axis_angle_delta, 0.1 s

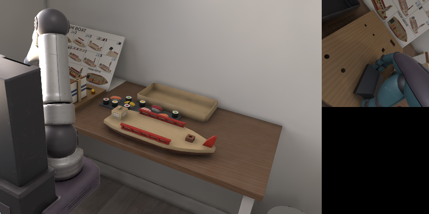R 441 371 38, 2 -16 -99, 99 14 0, 71, tips 15 2 125, 24 88 126, 6 89 125, -10 40 66, -22 39 60. Base. Camera -534 -589 721, 81 37 -46, 46 -88 10

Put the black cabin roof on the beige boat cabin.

position: 0.0 0.0 0.0; gripper: 5.3; thumb: 0.0 1.7 0.0; index: -0.1 -0.6 0.0; middle: 0.0 -0.8 -0.1; ring: 0.0 0.0 -0.3; little: 0.1 0.0 -0.2
base: 0.0 0.0 0.0
